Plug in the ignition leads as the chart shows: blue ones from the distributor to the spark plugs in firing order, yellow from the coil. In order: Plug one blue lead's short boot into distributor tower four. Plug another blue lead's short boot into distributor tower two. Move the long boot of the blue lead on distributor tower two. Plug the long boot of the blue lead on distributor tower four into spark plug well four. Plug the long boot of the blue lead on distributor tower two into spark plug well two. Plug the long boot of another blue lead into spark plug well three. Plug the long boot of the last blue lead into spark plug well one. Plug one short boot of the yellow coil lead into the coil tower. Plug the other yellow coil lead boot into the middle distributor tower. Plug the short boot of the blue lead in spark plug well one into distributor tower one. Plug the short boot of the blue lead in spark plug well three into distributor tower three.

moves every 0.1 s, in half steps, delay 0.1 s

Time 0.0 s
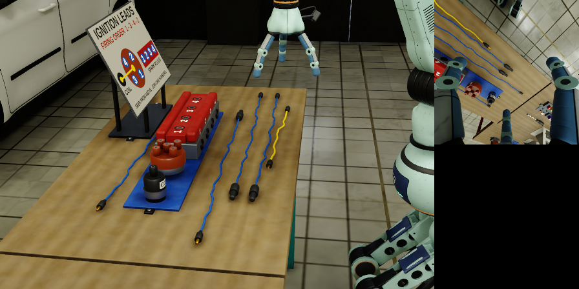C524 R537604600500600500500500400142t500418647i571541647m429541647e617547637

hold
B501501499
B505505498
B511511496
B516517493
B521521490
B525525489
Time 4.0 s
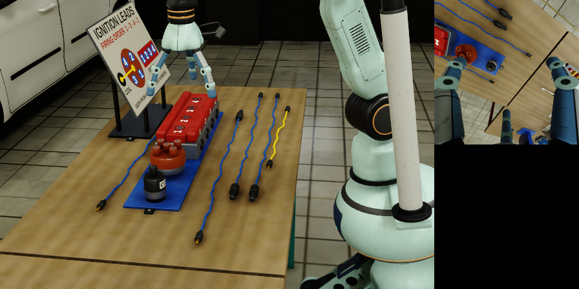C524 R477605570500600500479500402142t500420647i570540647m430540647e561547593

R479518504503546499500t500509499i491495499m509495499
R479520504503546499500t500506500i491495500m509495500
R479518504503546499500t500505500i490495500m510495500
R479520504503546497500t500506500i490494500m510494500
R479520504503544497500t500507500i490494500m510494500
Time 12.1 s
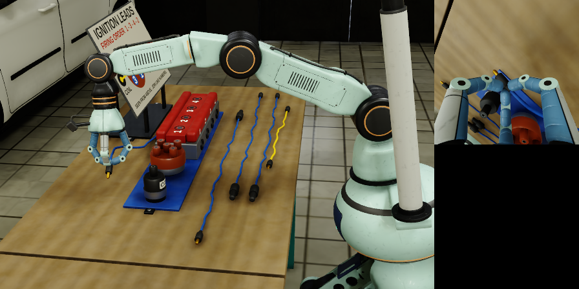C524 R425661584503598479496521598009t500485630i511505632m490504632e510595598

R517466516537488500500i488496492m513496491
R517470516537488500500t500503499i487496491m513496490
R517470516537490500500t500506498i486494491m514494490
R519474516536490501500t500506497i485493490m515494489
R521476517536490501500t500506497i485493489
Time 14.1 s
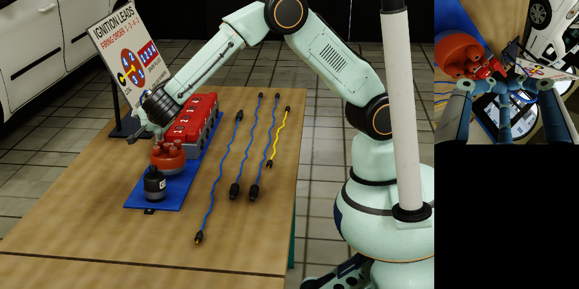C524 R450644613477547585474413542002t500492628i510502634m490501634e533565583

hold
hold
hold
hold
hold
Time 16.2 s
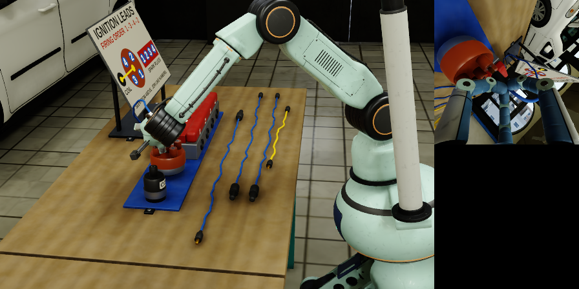C524 R451652613477543587473411537002t500492628i510503634m490501634e529570581

hold
hold
R500506500
R500512500
R500516500
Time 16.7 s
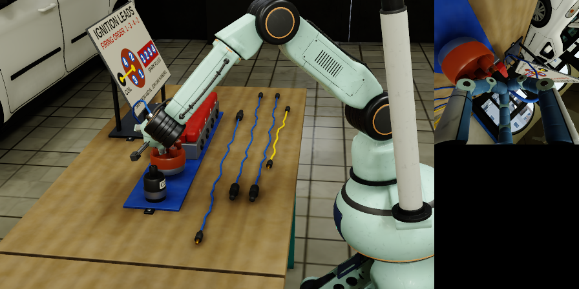C524 R451653613477543587473411537002t500492628i509503634m490501634e528570581

R502518501
R502518501t500506497m521493483
R500520500i481491484
R499522502
R499522502m522491483
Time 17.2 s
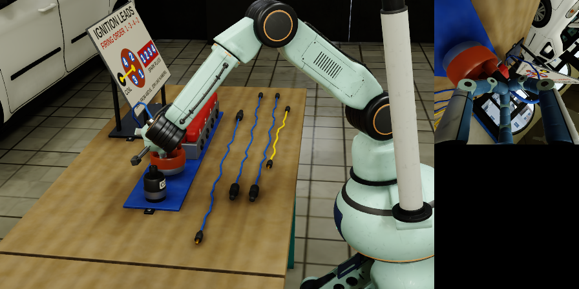C524 R451656613477543588474411537002t500494628i509504634m490502634e527572581

R501520503i480490484
R501516503t500504497m522490482
R501510503i481488484
R501502503
R501496503t500504497
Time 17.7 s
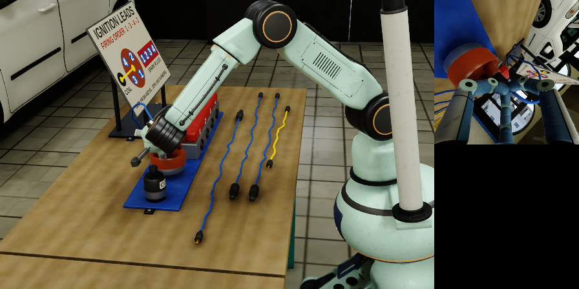C524 R451656613477543587474411537001t500495628i509506634m490503635e527572581

R501492503
hold
R502494501
hold
hold
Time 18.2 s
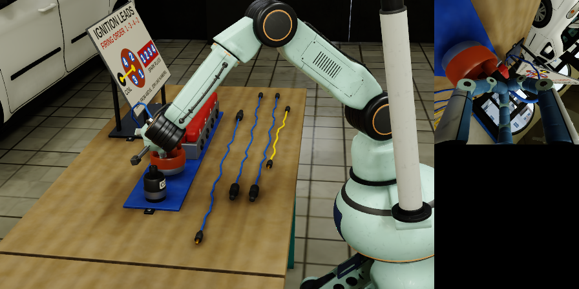C524 R451655613477543587473411537001t500493629i509503634m490500635e527571581

R500500500
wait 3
Rm521492482
R502498501t500503498i485494487m517494486
Rt500495502i497501494m504501493
Rt500488504i507507498m493508497
Rt500487505i510508499m490509498
R501500498t500488505i511508501m490510500
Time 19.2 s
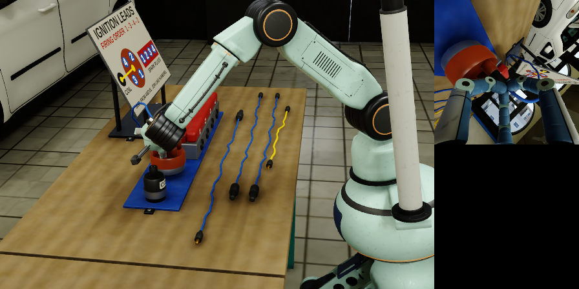C524 R451655613477543588473411537005t500490629i509504632m489501632e528571581

Rt500491503i506504501m495506501
Rt500493502i502501500
Rm501501500
R499500502
R500498500
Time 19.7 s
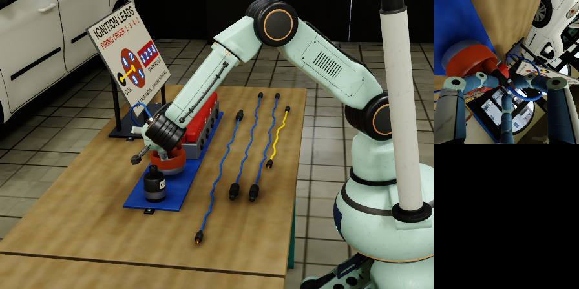C524 R451655613477543587473411537029t500476633i519511633m481511633e528571581

R502490490t500501500
R508478475t500502500
R516462459496502499500t500503499
R527450448493504497500t500503499
R542444444480508496500
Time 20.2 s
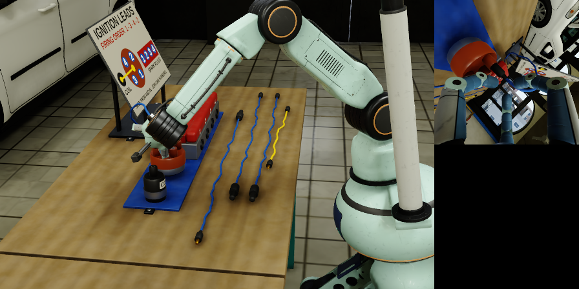C524 R453650608478544587473411538028t500477633i519511632m482511632e530569580

R556444445468512494500t500501500
R563448450462514491500
R565456457458516492500
R562462462456516491500
R560468468458516492500
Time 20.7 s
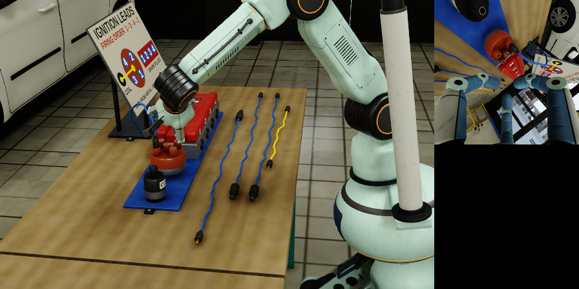C524 R468637593489568573474428564027t500479633i519510632m482511632e546556582

R558474467457516494500
R555482464457516494500
R549492457457518496500
R541502452456516497500
R532512448456516497500
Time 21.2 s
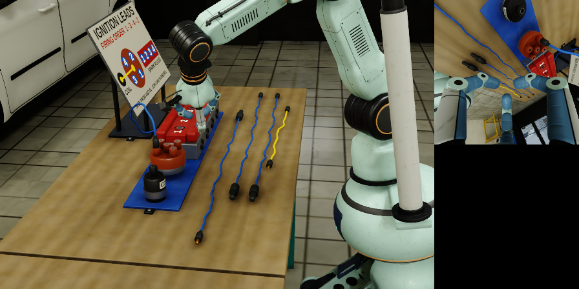C524 R484631582501591542482459589027t500479633i519510632m482511632e560548590

R521522448458516498500
R511532446458516498500
R504538446455516499500
R497544449456516502500
R490548449455516504500
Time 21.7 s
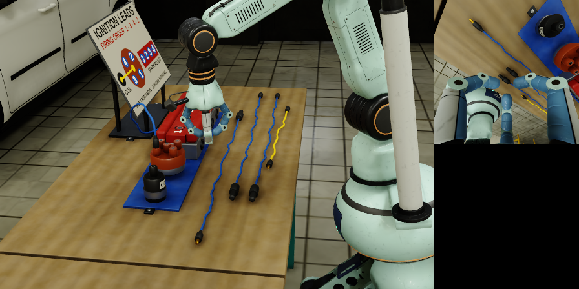C524 R489638567505600503495497600027t500479633i519510632m482511632e564546593

R488552448455516504500
R488558450455516506500
R486566449456516508500
R486574449458516507500
R488580459463514507500
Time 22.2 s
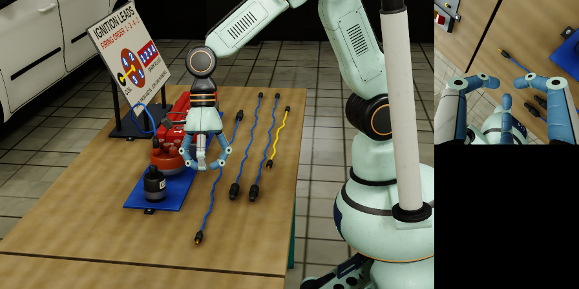C524 R487653551499593463508537593027t500479633i519510632m482511632e559548593

R492582471469512507500
R495574485481508505500
R497558497492504503500
R499532502
R501512503
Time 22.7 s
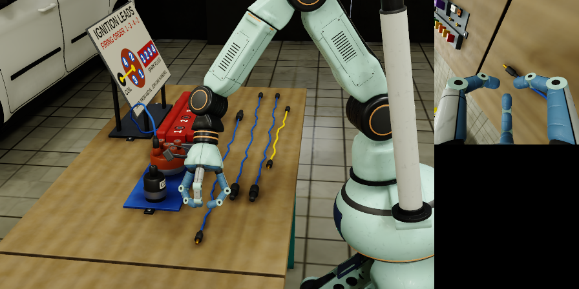C524 R484672543491582444513557581027t500479633i519510632m482511632e546555592

hold
R500502500
hold
hold
hold
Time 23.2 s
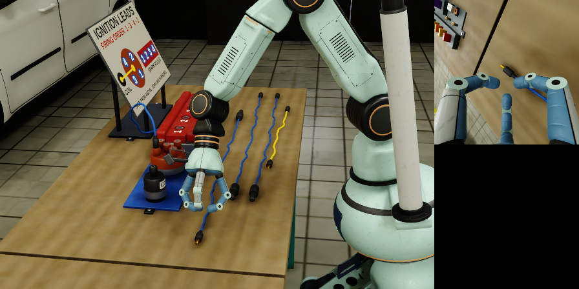C524 R485673544491582444513557581027t500479633i519510632m482511632e545555592

R496510488
R494522478
R494534476500498500500
R496540479
R495540485500498500500
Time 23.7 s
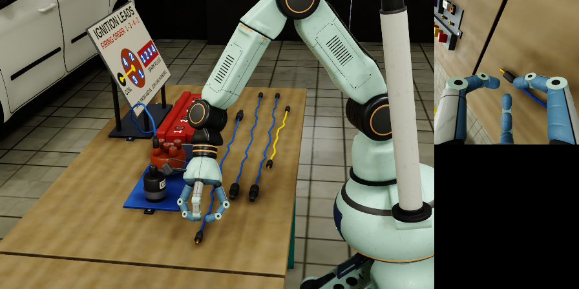C524 R484679539491582444512557581027t500479633i519510632m482511632e541558590

R497536492
R499528497
R500520500
hold
hold
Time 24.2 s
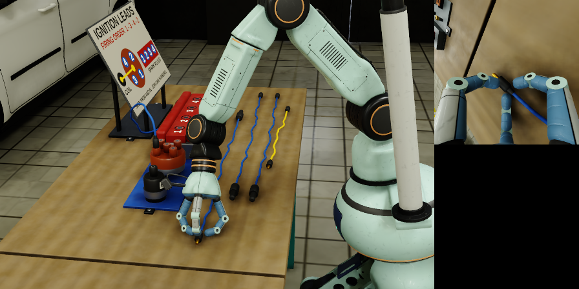C524 R483687538492582444512557581026t500479633i519509632m482510632e535563588

R501504498m500501501
R501504498498500499500i499502501
hold
Ri499503501m500502501
hold
Rm500502501
Rt500505500i495500501m504499501
Ri495499500m504498500
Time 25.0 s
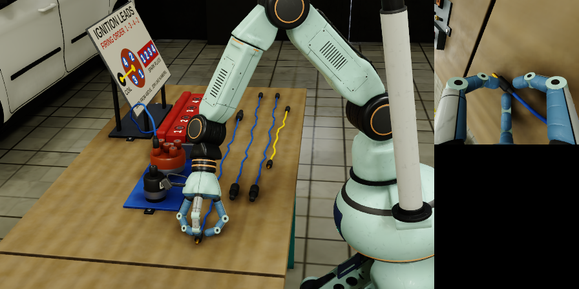C524 R483687538492582444512557581026t500479633i519509632m482510632e535563588

Rt500500499m505498500
Rt500499500i495498500m505497500
Ri496497500m505498500
Ri496498500m505498500
Ri495498500m500501500
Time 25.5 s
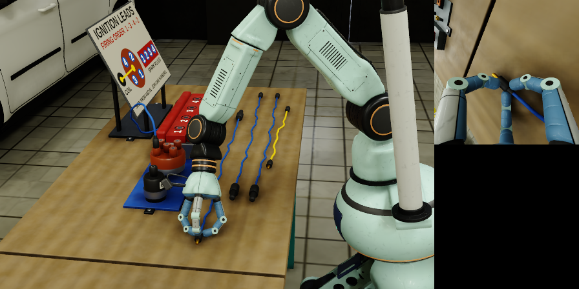C524 R483687538492582443512557581016t500479632i512506633m488507633e535563588

Rt500503499i497499498m504498497
Rt500504498i495498496m506497496
hold
hold
R501502498
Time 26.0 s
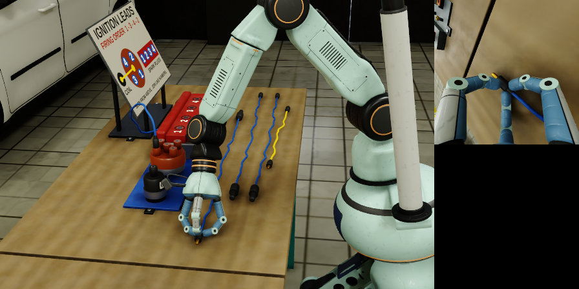C524 R483687538492582443512557581015t500481631i512506633m488506633e535563588

R500498500
R499484502
R495464507t500501501
R495444513504496500500t500501500i495499497
R493434517509490499500i495498497m505498497
